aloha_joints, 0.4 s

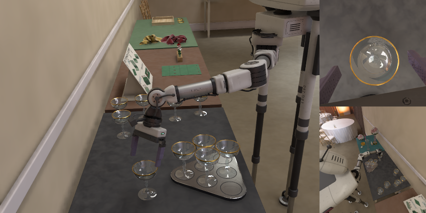R joints -52 95 100 67 98 68 -48, 917 252 164, 32 20 -92, 50 -86 -1, 110. Torso joints 661. Base. Camera 1163 1199 826, -28 -86 -43, -94 34 -6
[-0.904, 1.665, 1.746, 1.167, 1.713, 1.184, -0.846, 1.00, 0.661, 0.000, 0.000, 0.000]

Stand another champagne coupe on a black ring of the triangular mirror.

[-0.877, 1.611, 1.773, 1.107, 1.739, 1.136, -0.827, 1.00, 0.661, 0.000, 0.000, 0.000]
